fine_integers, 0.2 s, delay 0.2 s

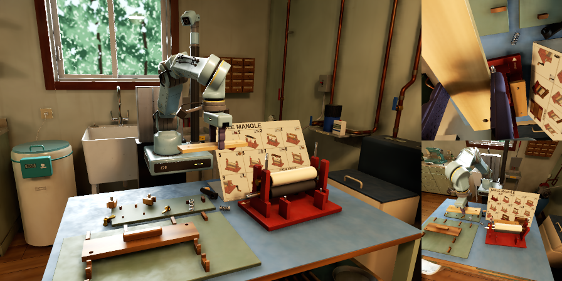R 714 10 267, 0 1 -100, -100 -7 0, 47. Base. Camera 1431 -261 454, -91 33 -23, 34 94 1
71434,1006,26705,-22894,21401,90,4678,0,0,0

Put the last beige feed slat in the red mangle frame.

74088,4466,26610,-23052,21235,97,3706,-4,-11,-3
